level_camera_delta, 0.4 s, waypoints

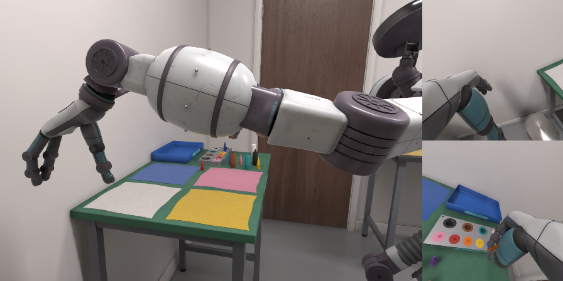R 119 286 1471, 0 100 -1, -81 1 59, 6, tips 21 44 153, 29 71 154, 6 69 154. L -287 196 559, 0 100 0, 100 0 -5, 119, tips 21 13 152, 30 -130 154, 6 -130 154. Base. Camera 413, 0 21 98, 100 0 0

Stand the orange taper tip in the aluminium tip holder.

R445507468500487499494t500507498i500495498m500498499 L499501500 B500500500
